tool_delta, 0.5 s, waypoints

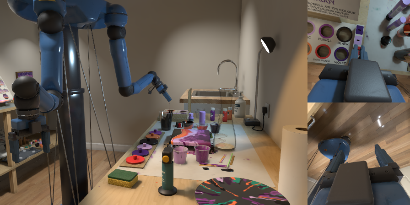R -413 294 791, 0 100 0, -58 0 -81, 94. L 117 264 1834, 59 80 -13, -21 0 -98, 9. Base. Camera 426, 0 15 99, 100 1 0

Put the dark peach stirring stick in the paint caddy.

R500500500500500501500 L485501519501499500515 B500500500
